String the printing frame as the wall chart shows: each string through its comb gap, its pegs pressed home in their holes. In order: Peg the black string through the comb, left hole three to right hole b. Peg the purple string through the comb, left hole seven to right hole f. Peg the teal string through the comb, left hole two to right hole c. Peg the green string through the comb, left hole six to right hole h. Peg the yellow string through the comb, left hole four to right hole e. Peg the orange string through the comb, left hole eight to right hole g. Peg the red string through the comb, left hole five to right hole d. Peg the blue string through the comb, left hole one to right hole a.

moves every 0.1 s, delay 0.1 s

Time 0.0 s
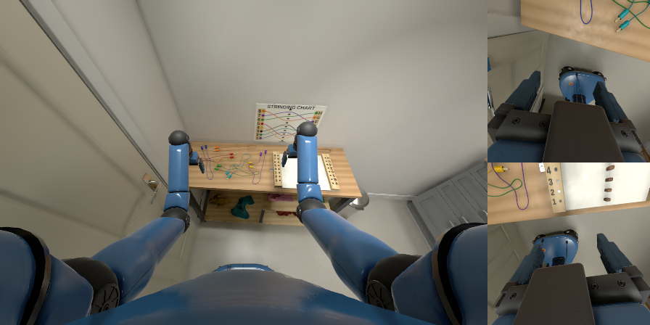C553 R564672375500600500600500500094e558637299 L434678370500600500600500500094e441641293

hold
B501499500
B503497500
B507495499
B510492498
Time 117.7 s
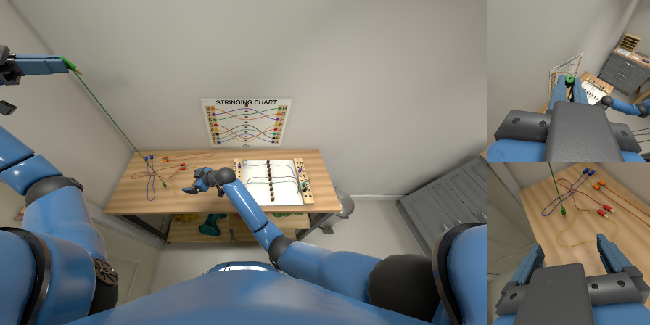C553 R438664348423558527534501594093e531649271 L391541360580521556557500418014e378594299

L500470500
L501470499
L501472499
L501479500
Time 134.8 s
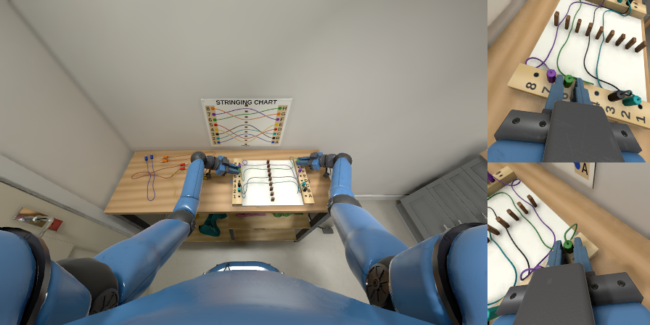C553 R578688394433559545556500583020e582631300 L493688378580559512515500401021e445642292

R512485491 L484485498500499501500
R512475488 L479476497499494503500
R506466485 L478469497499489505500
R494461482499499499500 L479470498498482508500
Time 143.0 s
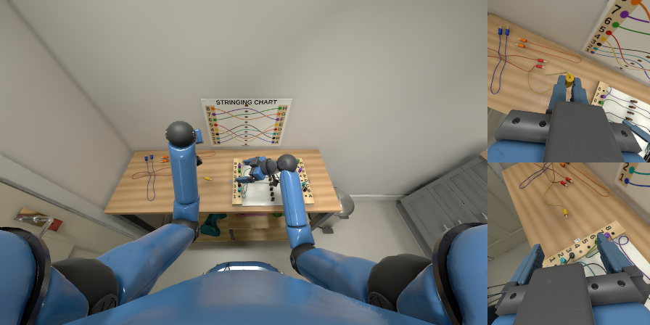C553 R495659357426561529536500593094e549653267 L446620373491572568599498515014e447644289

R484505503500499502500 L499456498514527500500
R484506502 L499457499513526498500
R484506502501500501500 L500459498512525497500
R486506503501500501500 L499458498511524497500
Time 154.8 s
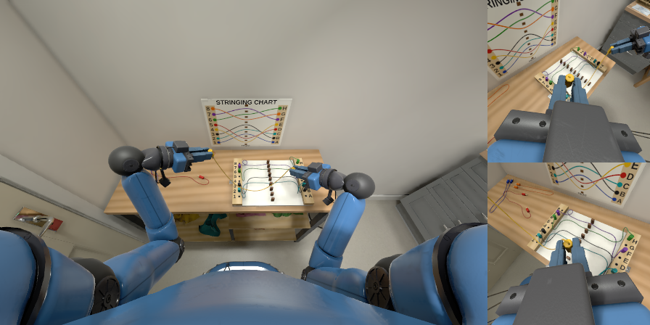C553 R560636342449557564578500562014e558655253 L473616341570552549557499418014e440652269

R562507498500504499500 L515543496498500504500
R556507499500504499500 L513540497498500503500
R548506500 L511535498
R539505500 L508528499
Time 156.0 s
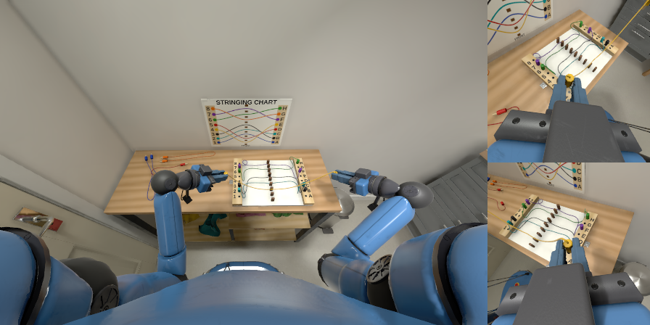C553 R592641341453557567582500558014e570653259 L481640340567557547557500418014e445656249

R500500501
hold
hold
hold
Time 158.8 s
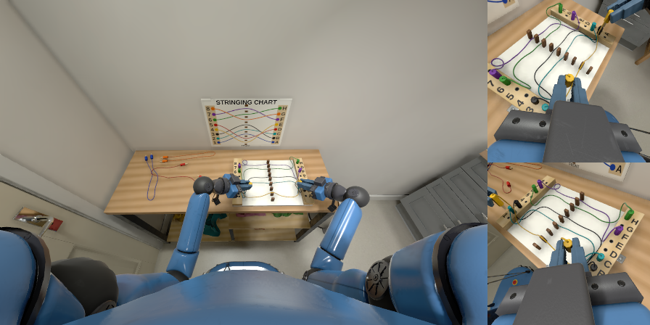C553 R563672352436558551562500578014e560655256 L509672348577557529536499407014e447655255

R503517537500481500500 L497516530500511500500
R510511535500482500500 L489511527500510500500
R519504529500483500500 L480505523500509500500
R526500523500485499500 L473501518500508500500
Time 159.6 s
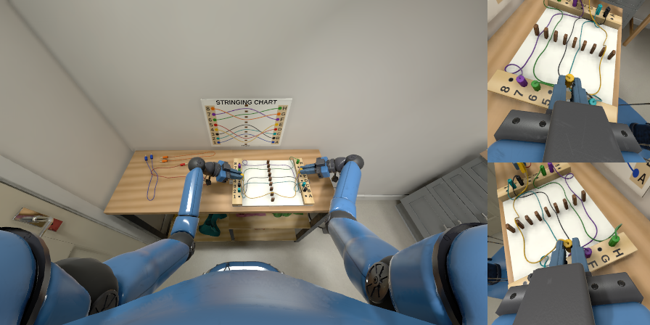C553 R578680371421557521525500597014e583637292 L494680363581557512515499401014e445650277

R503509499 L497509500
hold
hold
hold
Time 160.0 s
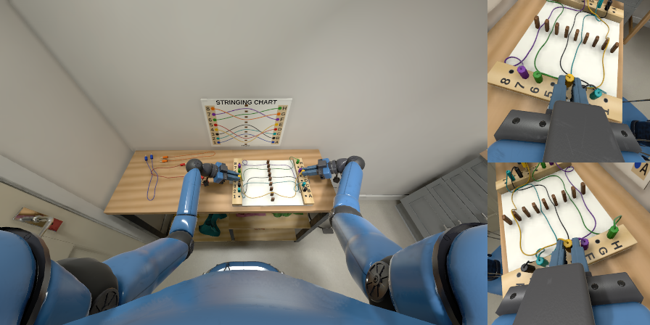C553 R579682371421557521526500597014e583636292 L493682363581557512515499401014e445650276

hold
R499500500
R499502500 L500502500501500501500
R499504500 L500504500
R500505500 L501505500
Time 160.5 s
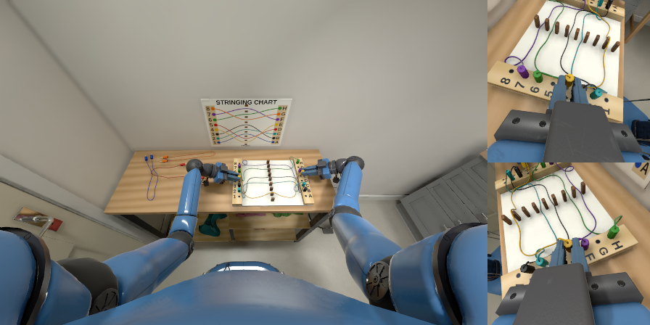C553 R578684371421557521526500597014e583636292 L493683363581558512515500401014e445650276

R500505500500500499500 L500506500
R500505500 L500505500
R500506500 L500505500
R500506500 L500506500
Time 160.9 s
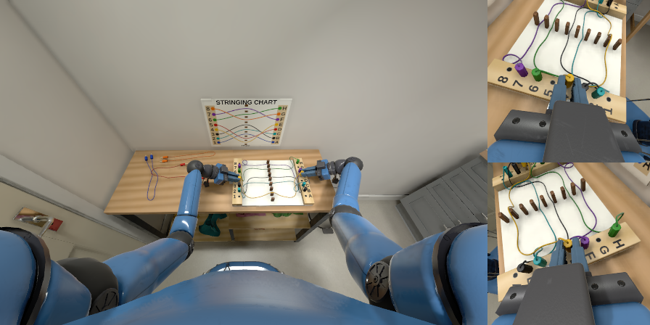C553 R579685372421558521525500597014e583636293 L493685364581557512515501401014e445650277

R499507500 L500507500
R499508501500500499500 L500508500499500502500
R499507501499500498500 L500507500
R499508501 L500510500
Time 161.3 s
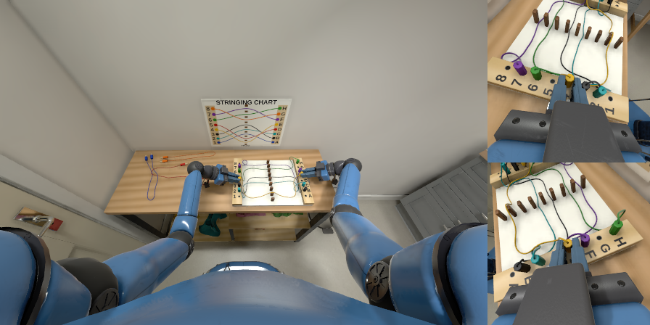C553 R579687372422558521525500597014e583635294 L493686364581557513515501401014e445650277

R499510501 L501512500499500502500
R499513501 L501512501
R499514501 L501513501
hold
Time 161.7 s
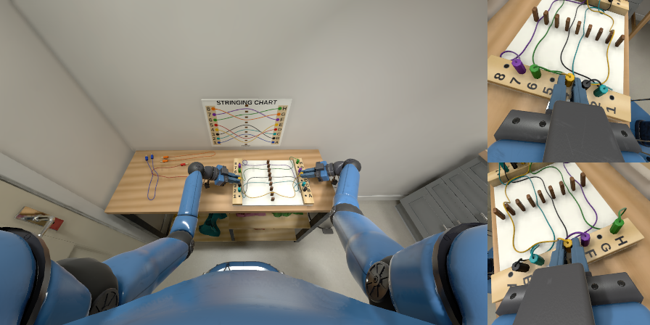C553 R579689372421558521525499597014e584635295 L493689364581557513515501401014e445650278

hold
R499505500
R499501500499500498510
R499500500499500498507
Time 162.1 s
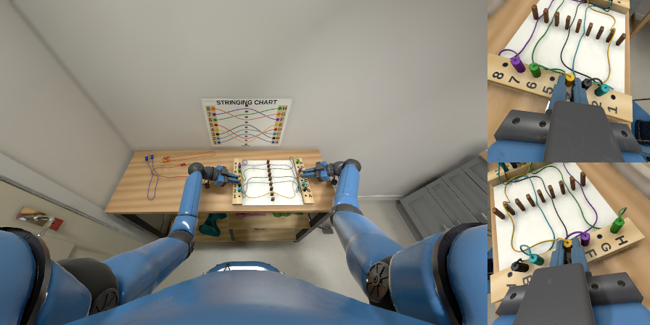C553 R579688372422559521526499597014e583635293 L493689364581557512514500401014e445650277

R499499500499500499500
hold
hold
hold
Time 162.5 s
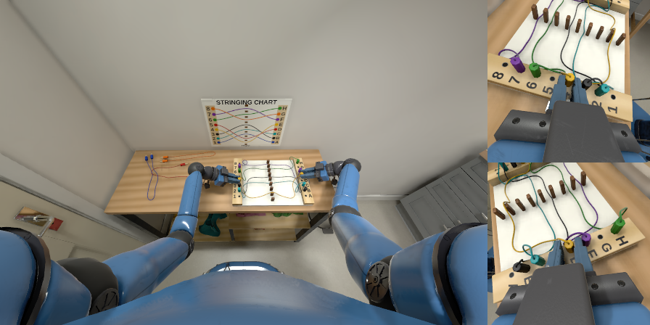C553 R578688372423560521526499597021e583636293 L493689364581557512515501401014e445650278

R502500501
R508496501
R515489500499501500500
R516480497499503499500
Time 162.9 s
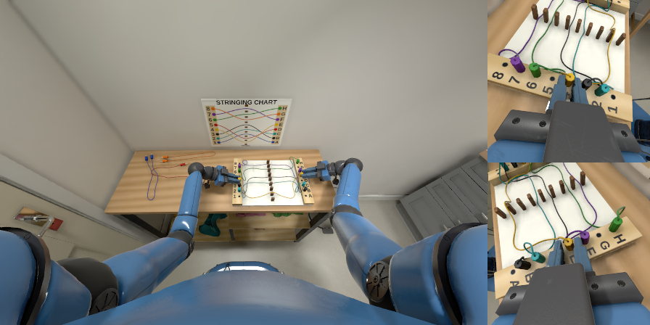C553 R582685371423560521526500596021e584635293 L493689364581558512514500401014e445650277

R512474495499505497500
R501477494498509496500
R490482494497513495500
R480487492497516493500
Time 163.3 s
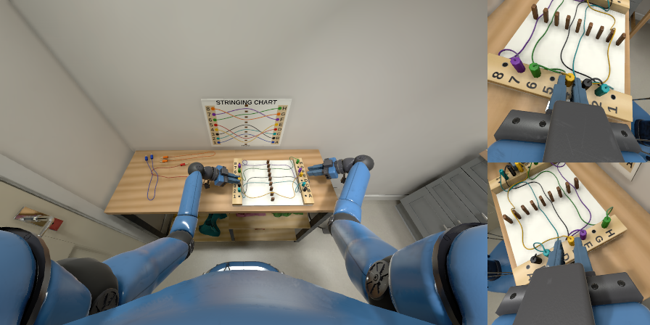C553 R582674368432567531542500591021e580642285 L493689364581558512514501401014e445650278

R474491490496519492500
R470495488494522492500
R467498486493524492500
R466500485492524493500
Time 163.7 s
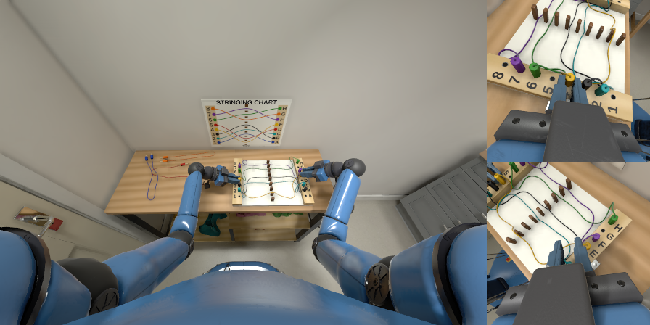C553 R568672361455578544571501571021e565652269 L493689364581558512514501401014e445650278

R466500486492523494500
R468500486492523494500
R469501486492522495500
R470502487492521496500
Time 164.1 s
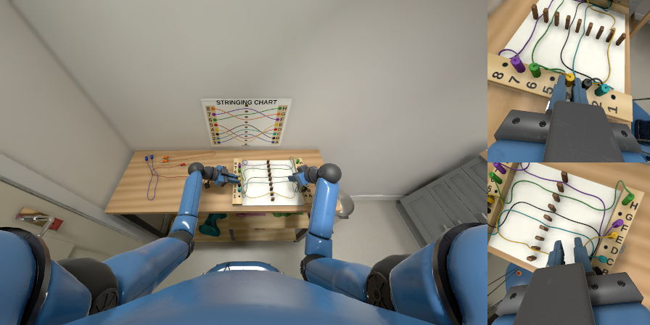C553 R556672356476585546589500546021e556655258 L493689364581558512515501401014e445650278

R470503487492521497500
R471507486491521497500
R472511487491521498500
R476519489493518499500
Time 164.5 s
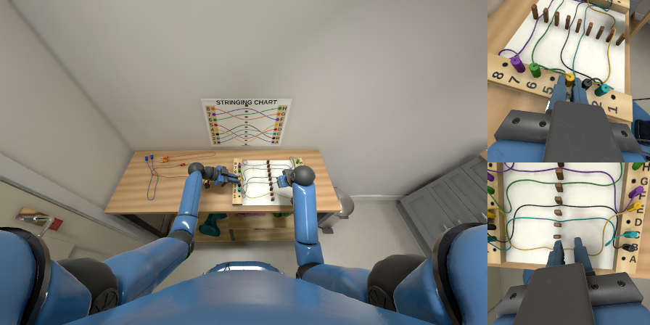C553 R541675348496592539599499511021e552655255 L493689364581558512515501401014e445650278

R481527492494513500500
R489528495496508500500
R495523498498504500500
R498513500499501501500
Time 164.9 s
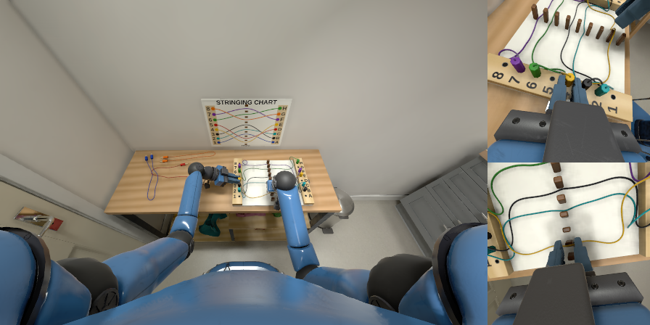C553 R537685346501594534600499500021e552656252 L493689364581558512514500401014e445650277

R500505501
hold
hold
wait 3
R500501502
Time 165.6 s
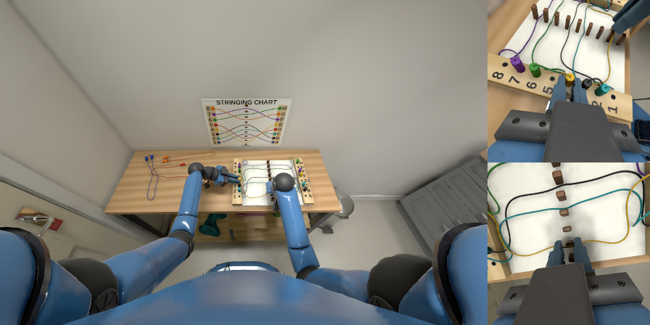C553 R536687346500594534600500500021e552656252 L493689364581558512514500401014e445650277

hold
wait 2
R501501501
R501503500
R500505499
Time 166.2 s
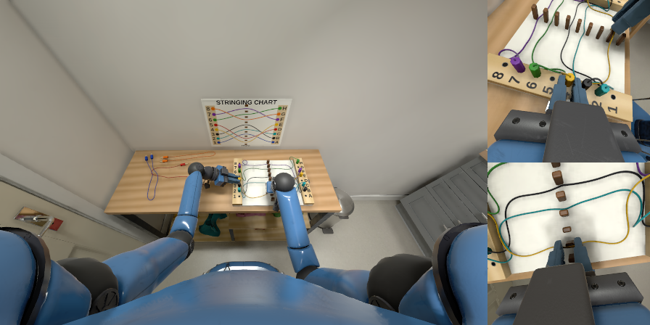C553 R537687346500594534600500500021e552656251 L493689364581558512514500401014e445650277

R500506498
R500506498
R500506498
R501506499
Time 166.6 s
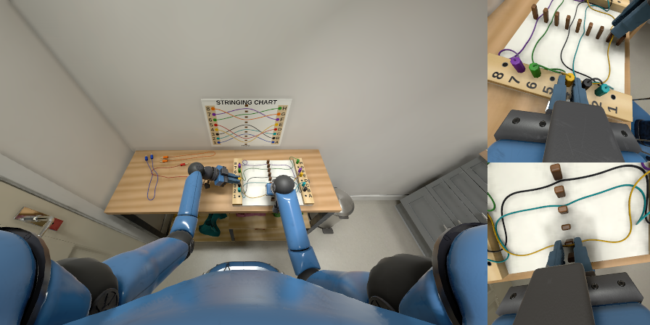C553 R537689345500594534600500500021e552656250 L493689364581558512514500401014e445650277

R501506499
R500507498
R500508497
R501508497
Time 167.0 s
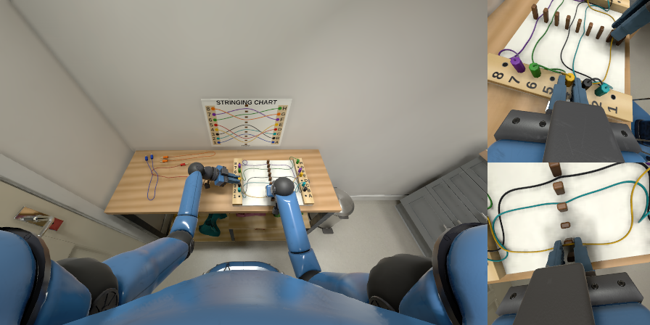C553 R537691344500594535600500500021e552656248 L493689364581558512514500401014e445650277

R501508497
R501508498
R500507498
R501507498
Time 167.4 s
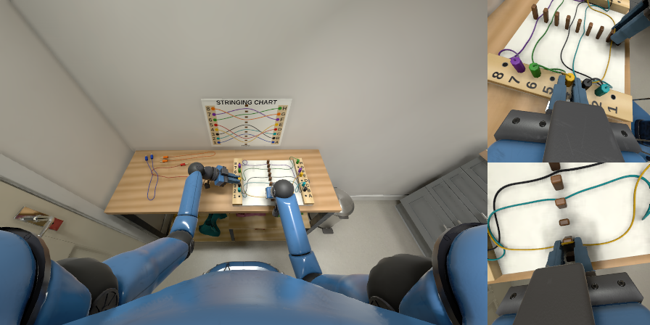C553 R537693343500594535600500500021e553656246 L493689364581557512515501401014e445650278

R501506498
hold
hold
R500501501500500500500
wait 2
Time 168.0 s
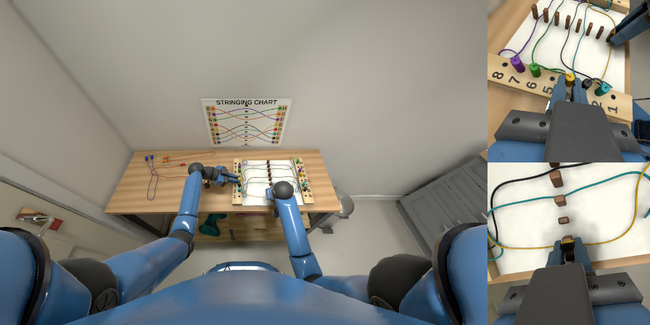C553 R537694342500594535600500500021e553656246 L493689364581558512514500401014e445650277

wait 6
R500501501500500500529
hold
hold
hold
hold
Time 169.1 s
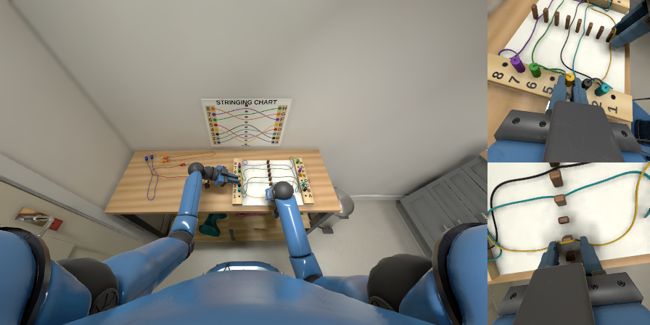C553 R537694342500594535600500500050e553656245 L493689364581558512514500401014e445650277

hold
R500497501
R501488501498500500500
R501479500
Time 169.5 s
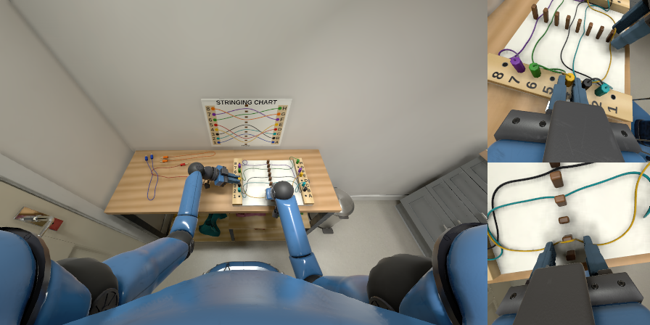C553 R537690342500594534600500500050e553656246 L493689364581558512515501401014e445650277

R500473501
R500470502
R500471502
R500478501
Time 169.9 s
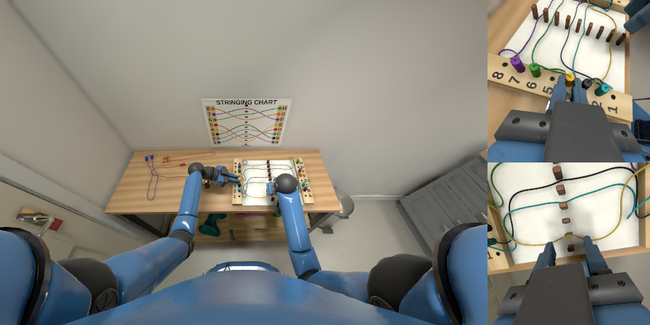C553 R537679342500594534600500500050e552656251 L493689364581558512514501401014e445650277

R500489501
hold
R501501502
hold
R500502503500500500469
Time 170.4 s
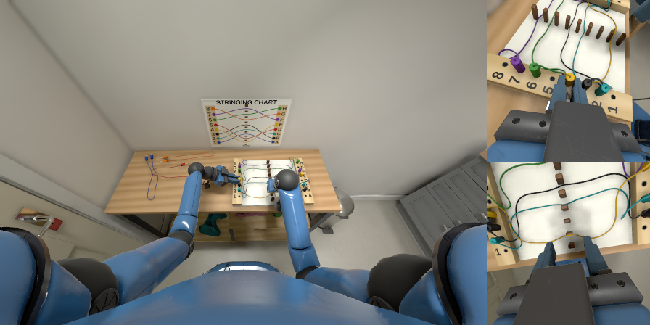C553 R537676342500594534600500500050e551656252 L493689364581558512514500401014e445650277

R500506509
R501510515
R501514519
R500516521
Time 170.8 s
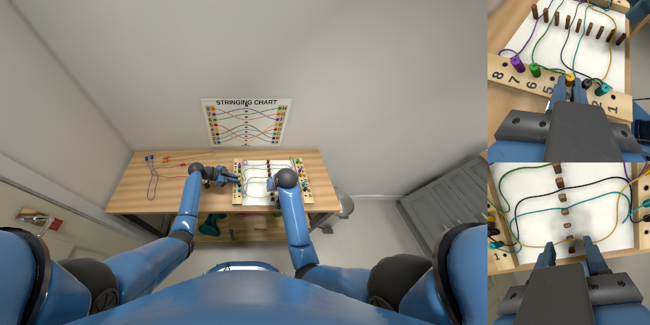C553 R537680348500594534600500500031e551655256 L493689364581558512515500401014e445650277

R500516518
R500515513
R500513508501500500500
R500511504
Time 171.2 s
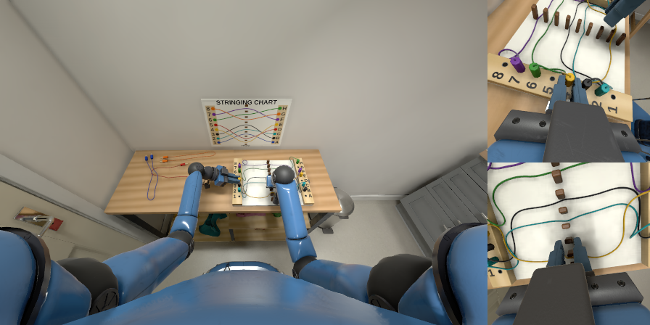C553 R537686353500594534600500500019e550655258 L493689364581558512514500401014e445650277

hold
hold
hold
hold
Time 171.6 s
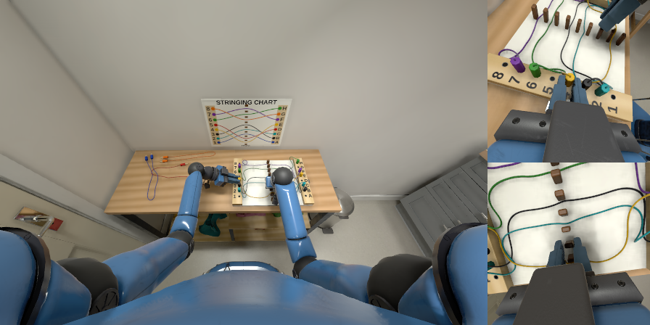C553 R537688353500594535600500500019e551655258 L493689364581558512514500401014e445650277

R500502502
R500504502
R501505501
R501506501
R500507501
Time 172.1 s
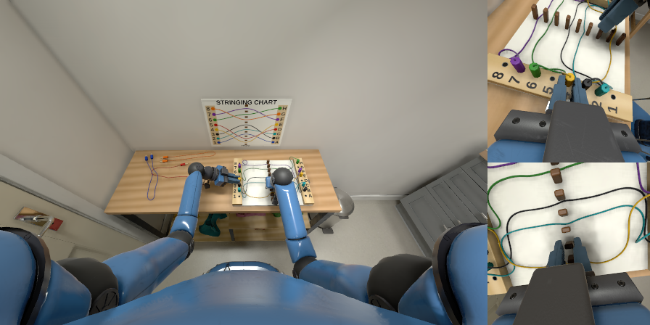C553 R537689354500594535600500500019e551655258 L493689364581558512514500401014e445650277

R500507501
R500506500
R500506500
R500506501
